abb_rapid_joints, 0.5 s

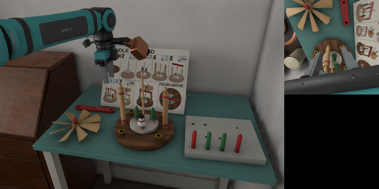R joints -14 1 91 0 87 74, 655 143 1026, 0 -1 -100, 87 50 0, 50. Camera 151 -529 1394, 63 61 -48, 68 -73 -4
MoveAbsJ [-13.7,1.3,91.5,-0.5,87.1,73.8], vmax, fine, tool0;
g_MoveTo 49.9;

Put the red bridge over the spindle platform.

MoveAbsJ [-22.3,5.3,95.8,-0.3,78.8,82.2], vmax, fine, tool0;
g_MoveTo 51.6;
